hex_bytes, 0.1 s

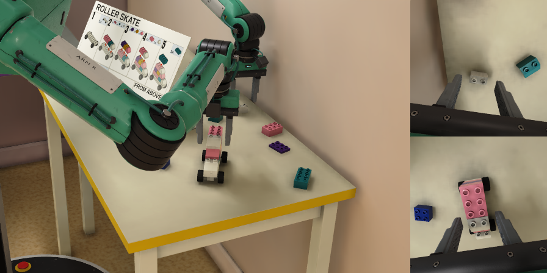R 39 712 1344, 1 100 1, 99 -1 -11, 54. L 128 753 1674, -1 100 1, -97 -1 -24, 54. Base. Camera 799, 1 47 89, 100 -3 0

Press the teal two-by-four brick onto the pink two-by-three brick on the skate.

8017FE7497FD7FE81C814800800800800800800814800800800
